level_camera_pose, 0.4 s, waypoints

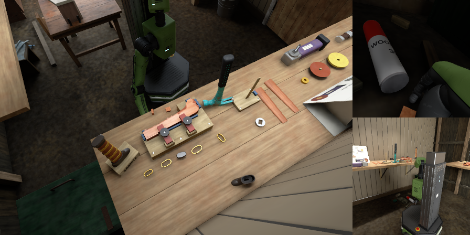R -202 1609 515, 25 97 -6, -25 0 -97, 24, tips 15 20 124, 15 73 125, 6 44 74, -10 40 66. Base. Camera 1623, -1 90 43, 100 1 0
R449902379525597494475500403024t500500500i500500500m500500500r500500500 B500500500

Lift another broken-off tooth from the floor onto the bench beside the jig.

R449903379525597494475500403017t500505501i500495500
